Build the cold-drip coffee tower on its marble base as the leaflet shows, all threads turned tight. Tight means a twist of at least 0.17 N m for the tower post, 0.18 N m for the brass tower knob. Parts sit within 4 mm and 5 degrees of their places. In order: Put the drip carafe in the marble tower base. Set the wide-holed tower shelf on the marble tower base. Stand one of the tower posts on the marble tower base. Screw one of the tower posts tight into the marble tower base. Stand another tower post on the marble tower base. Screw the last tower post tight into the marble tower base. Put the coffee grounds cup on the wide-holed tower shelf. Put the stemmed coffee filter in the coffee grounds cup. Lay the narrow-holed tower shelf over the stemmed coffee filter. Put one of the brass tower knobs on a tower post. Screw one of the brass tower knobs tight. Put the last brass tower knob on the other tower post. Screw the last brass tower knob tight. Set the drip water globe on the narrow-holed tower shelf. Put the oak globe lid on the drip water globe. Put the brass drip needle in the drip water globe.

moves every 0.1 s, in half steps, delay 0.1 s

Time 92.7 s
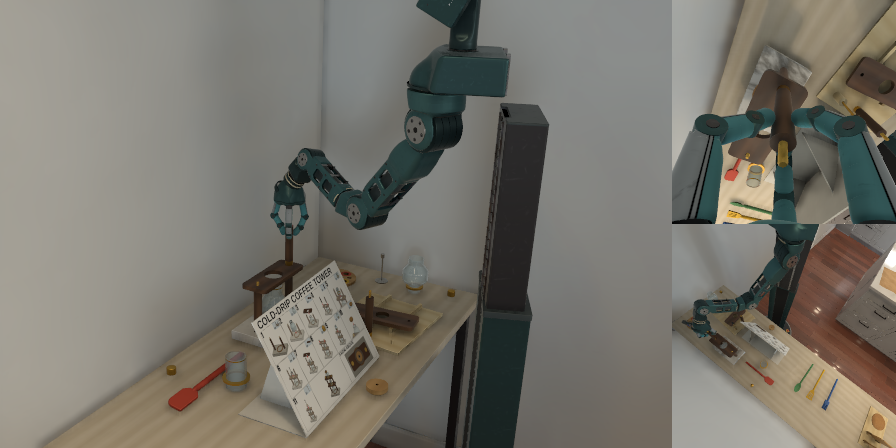C519 R473692775500600500594500465022t500481650i516509651m483510651e526651719

R500500500500382500500t500501499i498499499m502499499
R500500500500382500500t500502499
R500500500498392501500t500496502i500500502m499500502
R500498500498432501500i502501501m497502501
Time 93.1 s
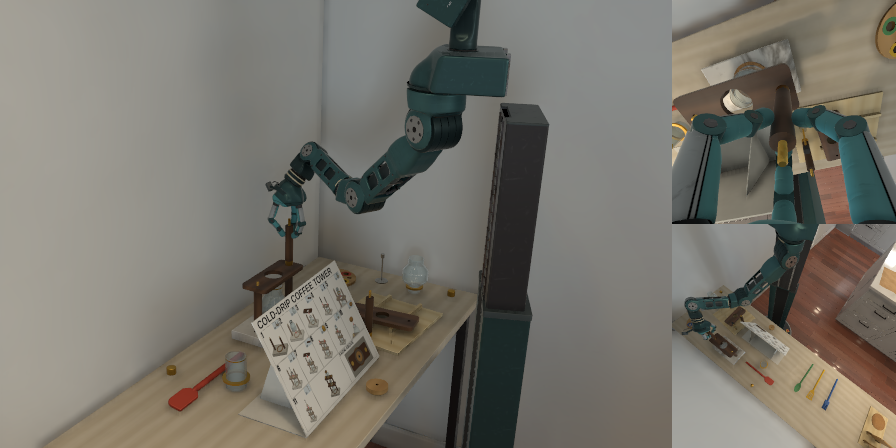C519 R473692775501600501589499545022t500480650i516509651m483510651e523640729

R500498500t500507497i488493494m511493494
R500500500500496500500t500522489i474485482m526485483
Rt500528484i467481473m533481475
Rt500523488i470483477m529483479
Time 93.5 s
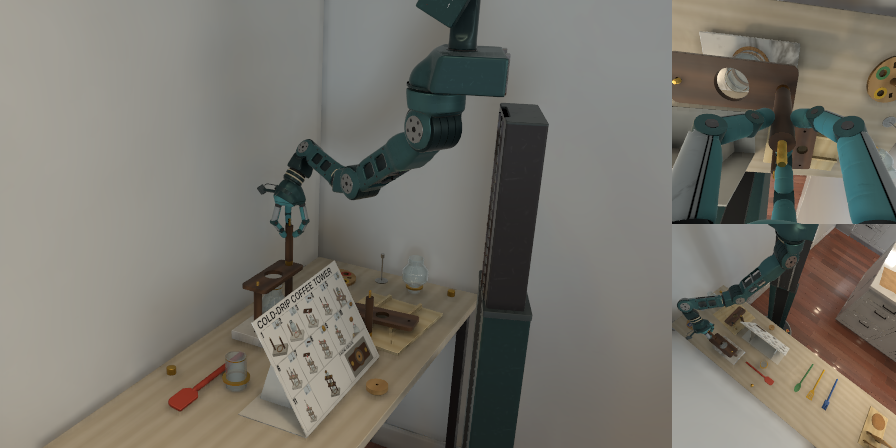C519 R473692776500600500578500562018t500481650i514508651m485509650e522637731

Rt500516492i477487484m522487486
Ri477487485
hold
R499496498
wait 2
R499496498500528500500t500520489i472484479m527485480
R499496498500556500500t500523487i469483476m530483477
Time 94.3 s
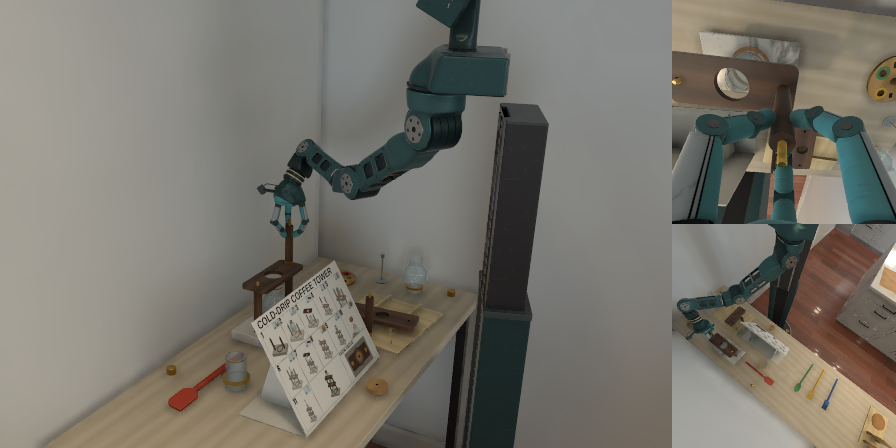C519 R473692776500600500579500561018t500482650i514508651m485509650e522639730

R499496498501570502500t500524486i468482474m532482475
R499496498501570502500
R499496498500570500500m531482476
R497496499502570499500
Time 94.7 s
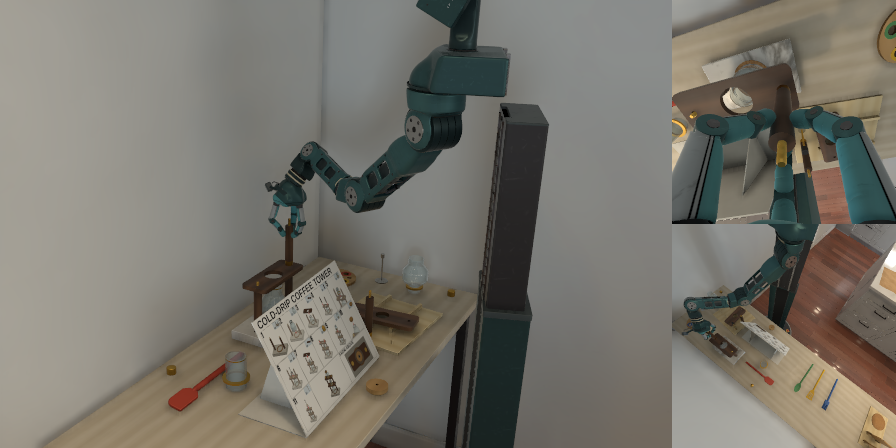C519 R473692775500600499598500517017t500482650i513508651m486508650e526647723

R497496499502570499500
R498496501502568499500
R498496501501552502500
R498496501501536502500
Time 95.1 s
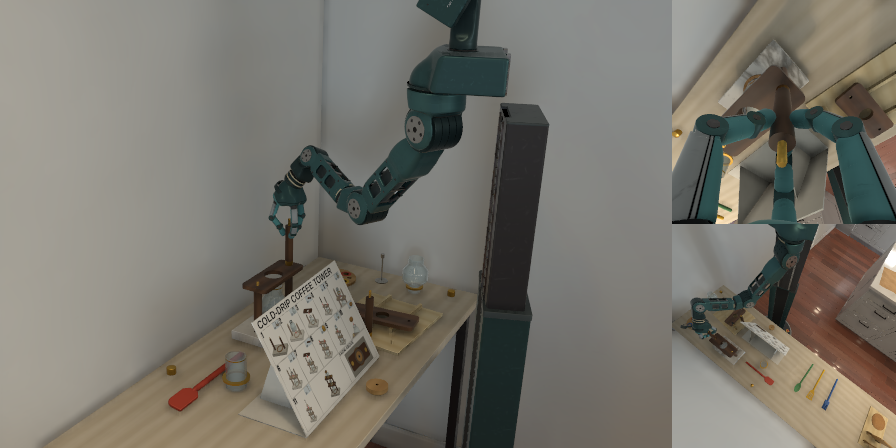C519 R473692775501600500595499470017t500482650i513508651m486508650e526652718

R498496501500526500500
R500500500500492500500
hold
hold
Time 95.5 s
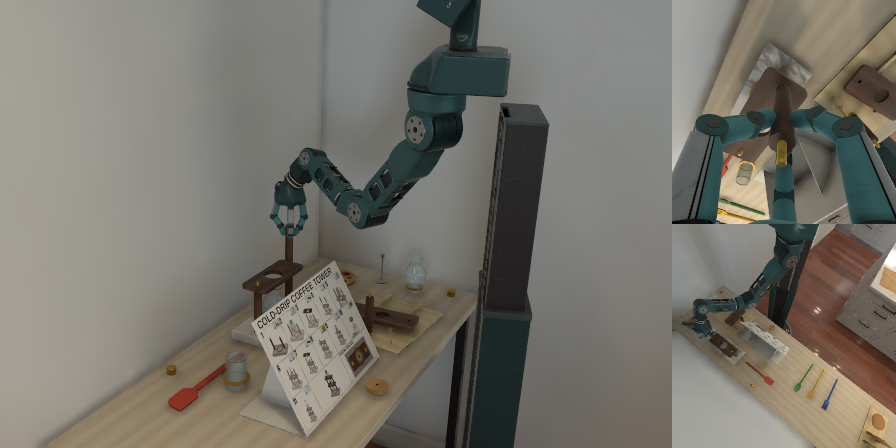C519 R473692775499600500594500465017t500482650i513508651m486508650e527652717

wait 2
Rt500515492i479489486m520489487
Rt500503499i496498498m504498498
Rt500499500i501500500m499500500
Rt500499500
Rt500498500i501501500m499501500
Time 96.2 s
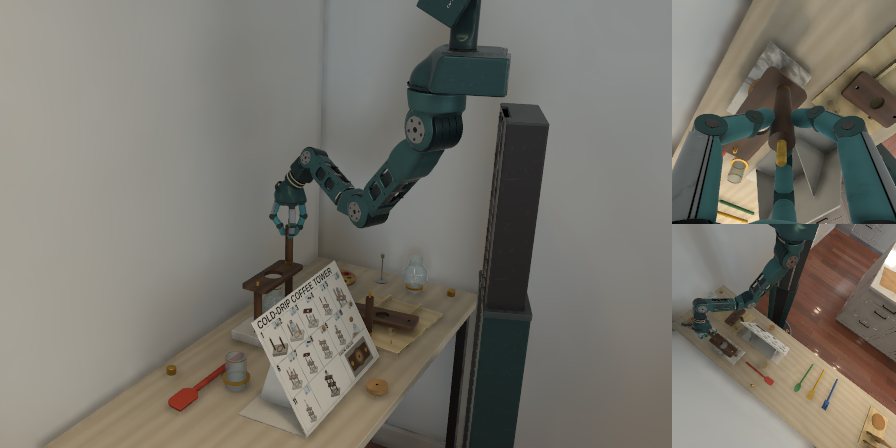C519 R473692775500600500594500466022t500479651i515509651m484509651e527652718

Rt500498500i501501500m499501500
Rt500498500i502501500
Rt500500499m499501499
hold
Rt500501500
R500490500t500498501i504502500m497502501
R500468500t500497502i504503501m496502502
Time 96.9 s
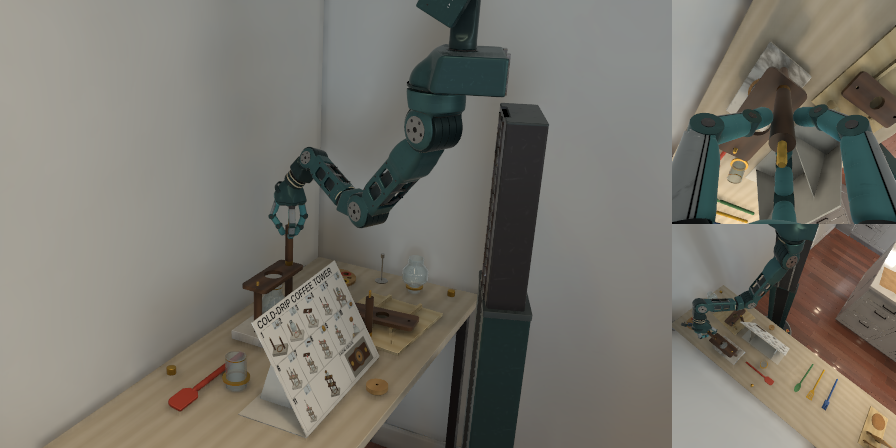C519 R473692775500600499594500466026t500478651i518510651m481511650e527652718

R500444500t500494502i507504501m494504502
R500426500t500495501
R505424496t500496501
R519436488503500503500t500498500
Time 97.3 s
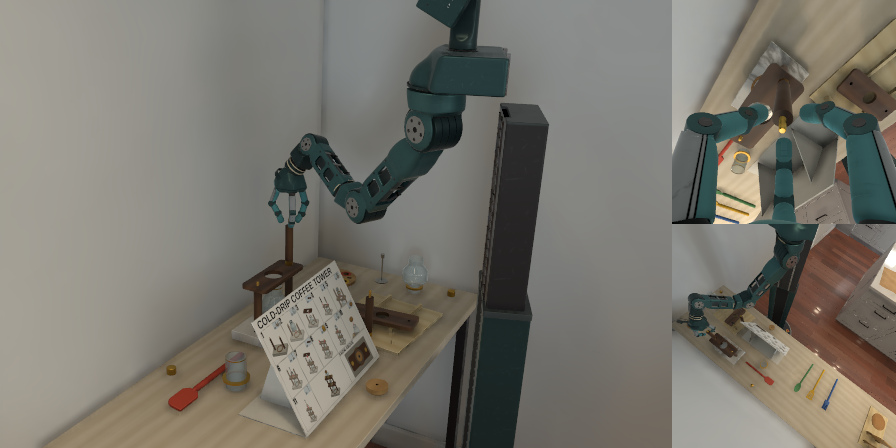C519 R473678775499600500594501466040t500472652i524514652m476514652e525649720

R542452475508500505500
R570474460512500510500
R590492449517502511500
R600508442518502513500
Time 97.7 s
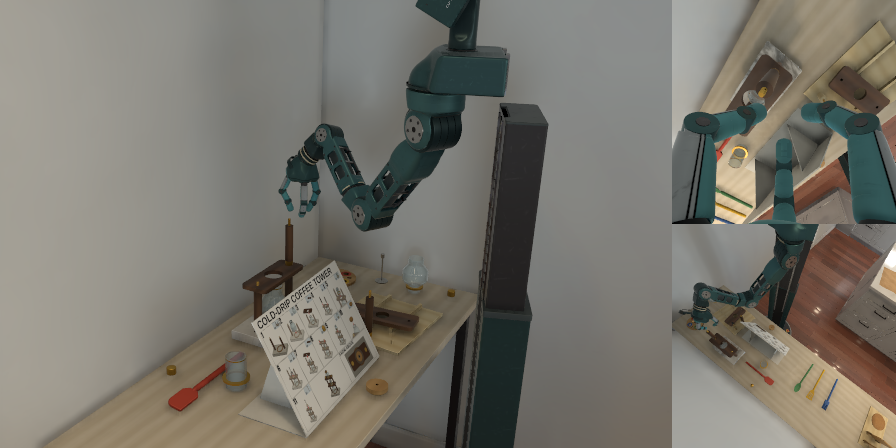C519 R485672768493599509594510466041t500471652i525514652m476514652e533657713

R600522442517502511500
R597538446515502507500
R591550452511500502500
R586564456
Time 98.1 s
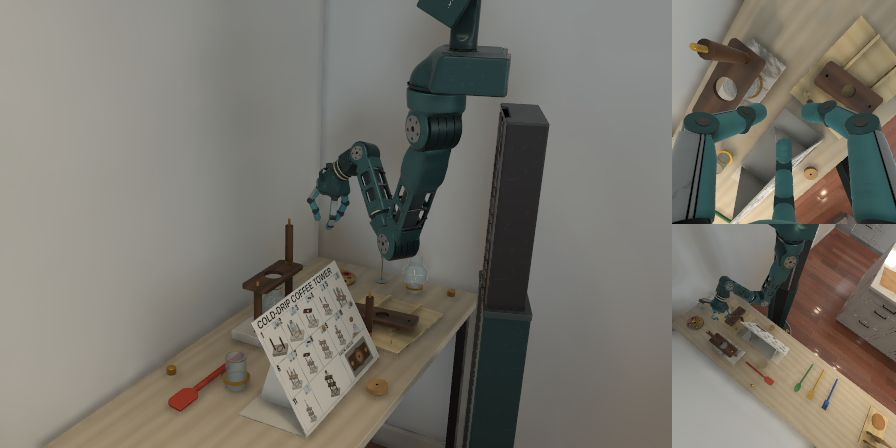C519 R505678757487597520592519467041t500471652i525514652m476514652e549669694

R579572461498498494500
R576576464489498489500
R573576466484498485500
R570578469479500484500
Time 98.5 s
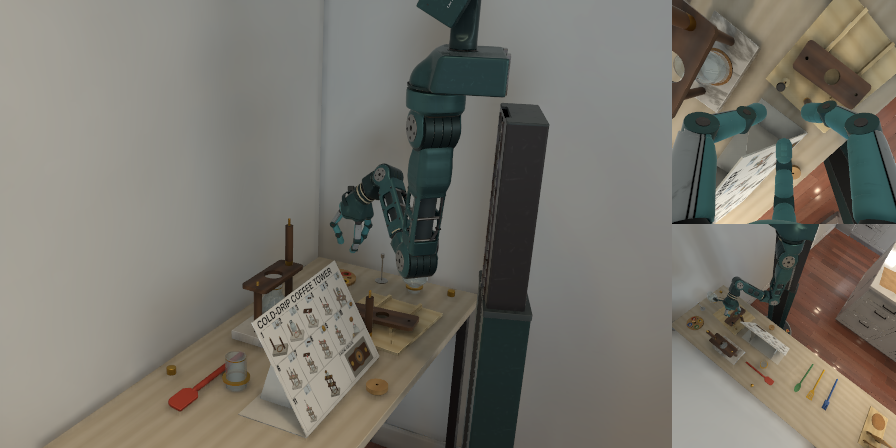C519 R522693750493599515594512467041t500471652i525514652m476514652e557671680

R560578473478500487500
R544574481479500491500
R528564489486502492500
R515550494492502497500
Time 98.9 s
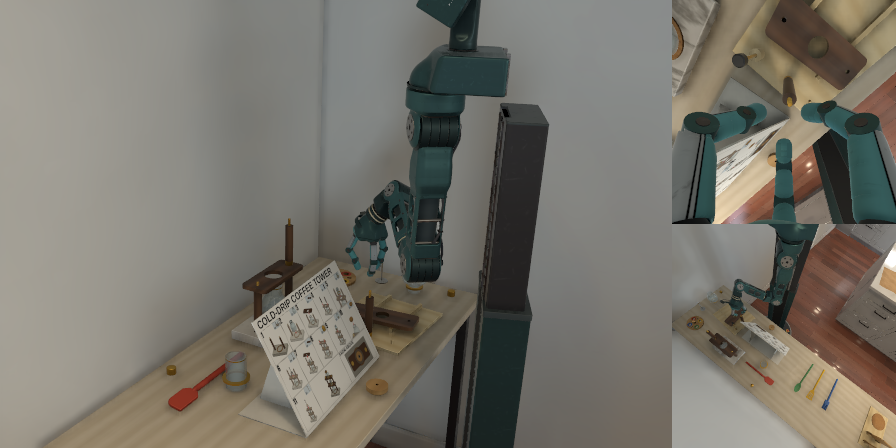C519 R531709745500600501594501466041t500471652i525514652m476514652e558672676

R507534495
hold
hold
hold
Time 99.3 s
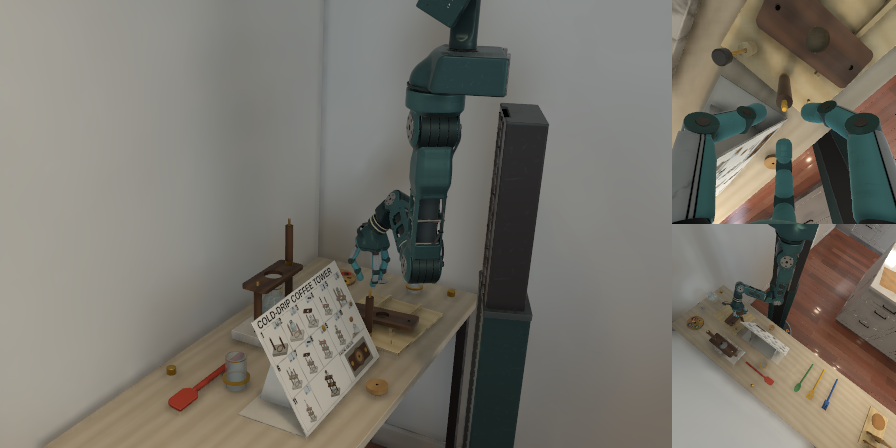C519 R532713744500600500594500466041t500471652i525514652m476514652e558672675

R501522502
R501546502
R500566500
R499570498t500502500i498499500m501499500
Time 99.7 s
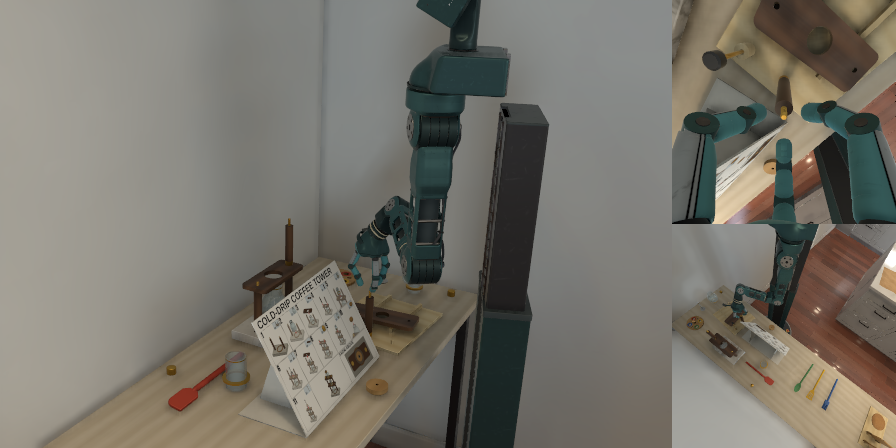C519 R532721745500600500594500466041t500471652i525514652m476514652e558672674

R501566497i497498499m502499499
R502554499502500499500t500506498i492496497m507496497
R500540500t500501500i499500500m501500500
R500528500t500504499i496498499m504498499
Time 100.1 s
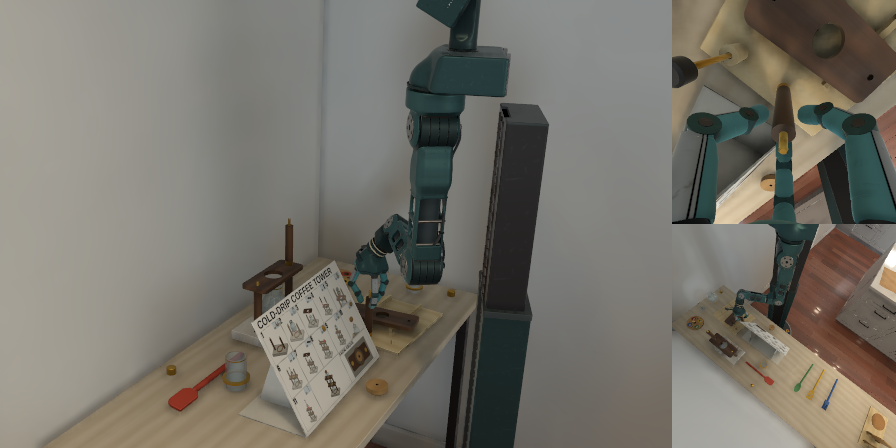C519 R533733744500600500594500466031t500475651i520512651m480512650e559672673

R500514500t500498501i503502502m498501502
R500506500t500502500i498499500m502499500
Rt500498501i503502501m498501501
Rt500501501i499500501m500500501
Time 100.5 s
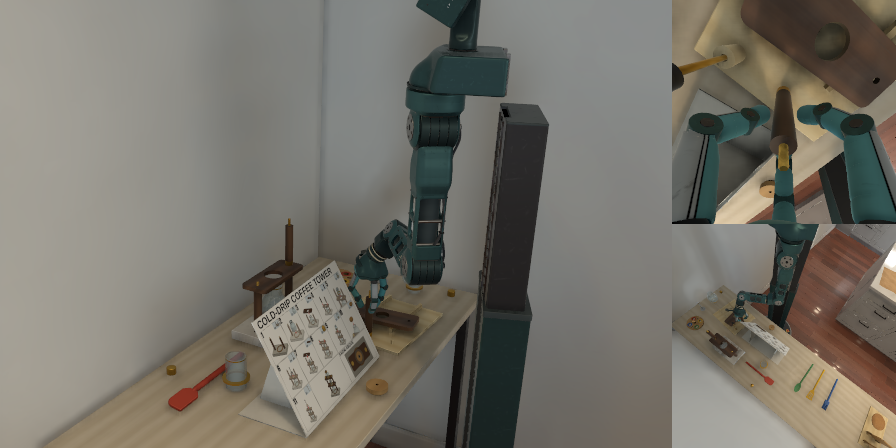C519 R533735744500600500594500466033t500475652i521512652m479512651e559672673

Rt500503501i497498501m502499501
Rt500505500
Rt500506500i495497500m504498500
Rt500505500i495497500m504498500
Rt500505500i495497500m504498500
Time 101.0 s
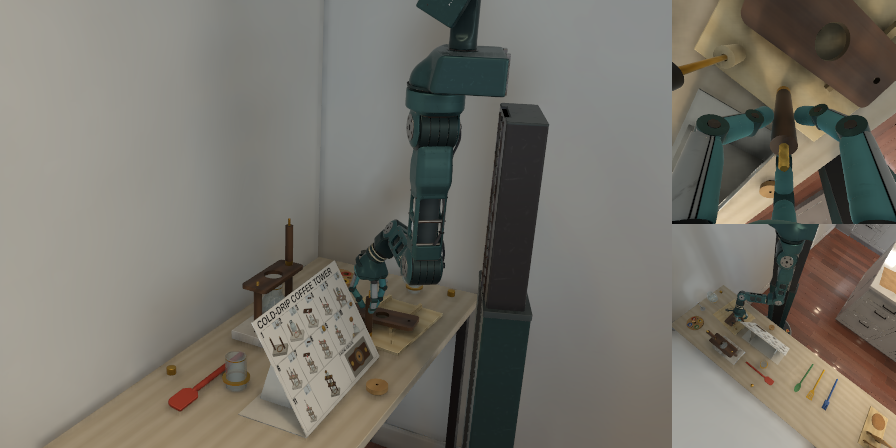C519 R533735744500600501594500466024t500481653i517510653m482511652e559672673

Rt500501500i499499500m502499500
Rt500504498i494497497m505497498
Rt500508496i489494494m510494495
Rt500512494i485492491m514492492
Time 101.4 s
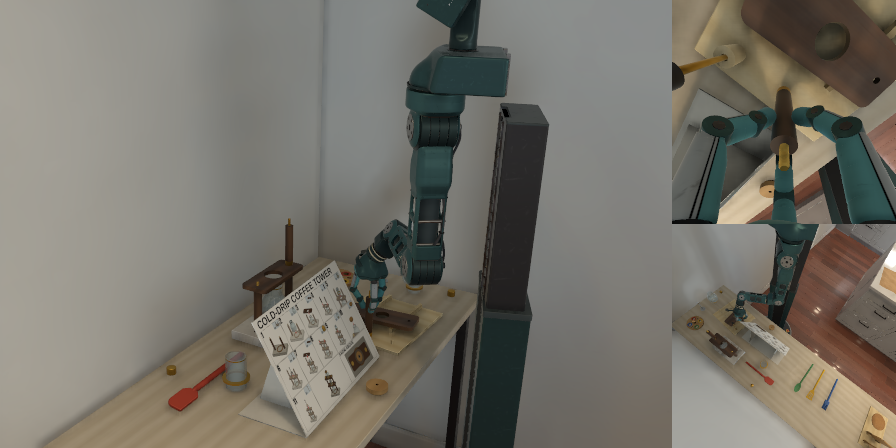C519 R533735744500600500594500466020t500482653i515509653m483510653e559672673

Ri486492492
hold
Rt500510495
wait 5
R500500500
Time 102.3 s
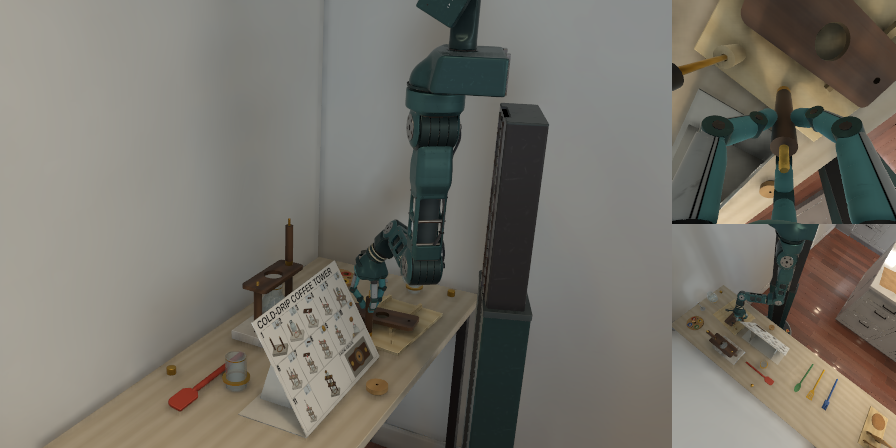C519 R533735744500600500594500466019t500483652i515508652m484509652e559672673

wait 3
R500478500
R500456500
R498434501
R496422500502498499500
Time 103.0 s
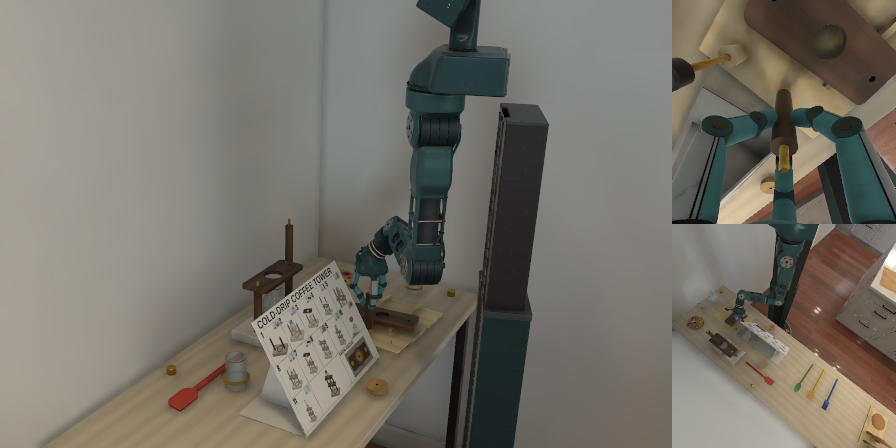C519 R533729745500600501594500466019t500483652i515508652m484509652e559672673

R489404500507496502500
R482394498513492506500
R471390498518486508500
R461394500521482509500
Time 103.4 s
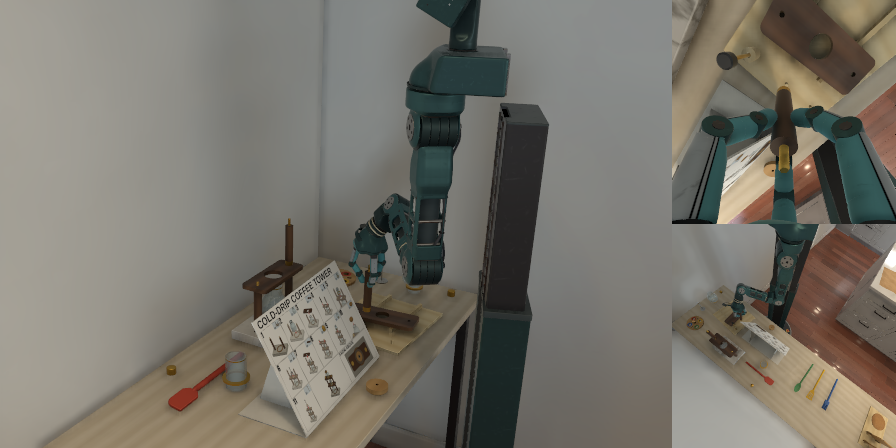C519 R530709745498600508595505470019t500483652i515508652m484509652e559672673

R447400501521478509500
R436408501520472507500
R422420502515468505500
R412432504510464505500
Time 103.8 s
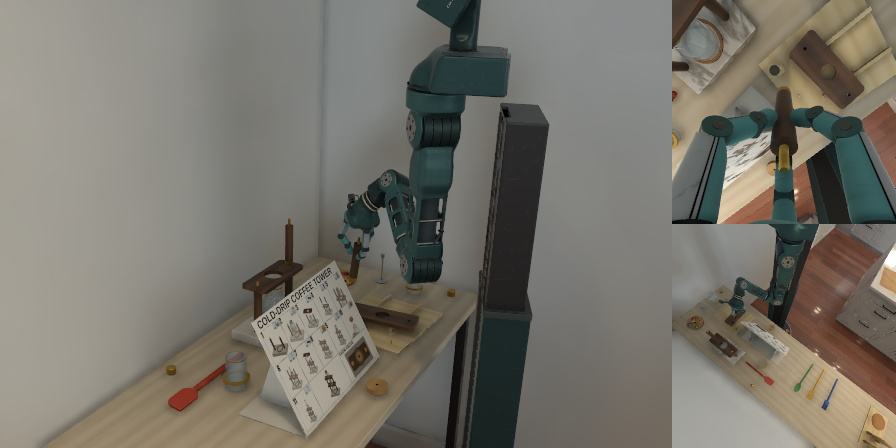C519 R518689745490597521598513488019t500483652i515508652m484509652e556672680

R401446504505464502500
R394456504503468501500
R392462503503472501500
R390466504501476504500
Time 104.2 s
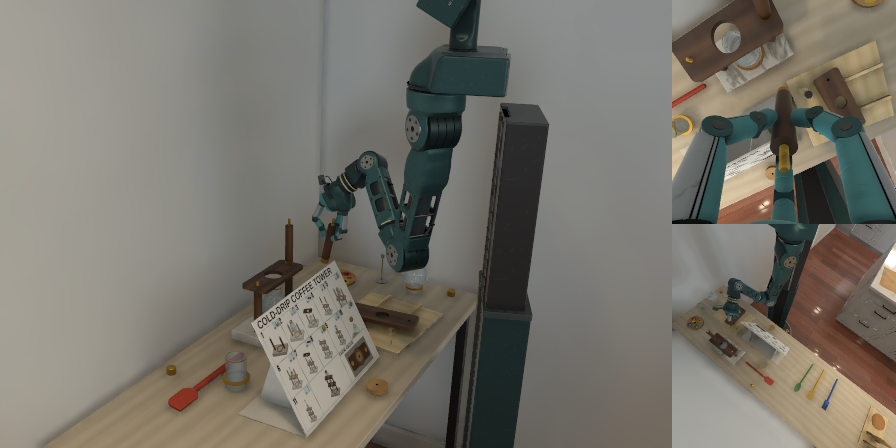C519 R497678746484596522598514513019t500483652i515508652m484509652e546668694

R390470499501476502500
R393470494500474500500
R402474490498470494500
R415480485493466488500
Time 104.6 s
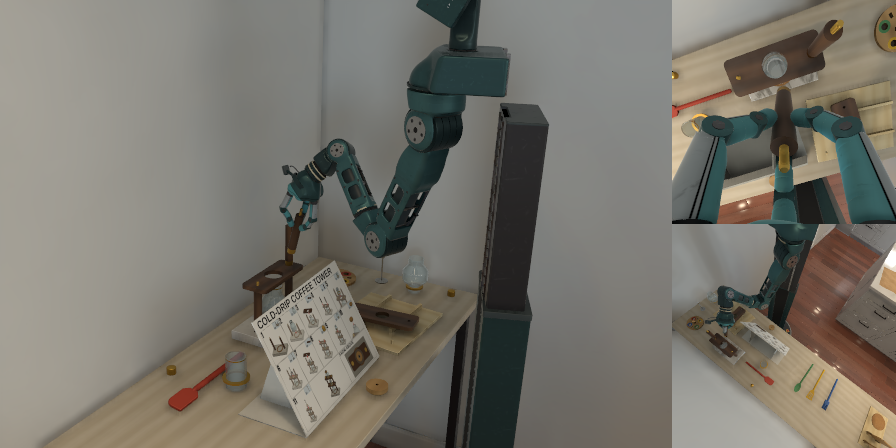C519 R475672745480596519594514530019t500483652i515508652m484509652e532662703

R432486483491466482500
R442490482491468482500
R450496483489468483500
R459502482489470483500
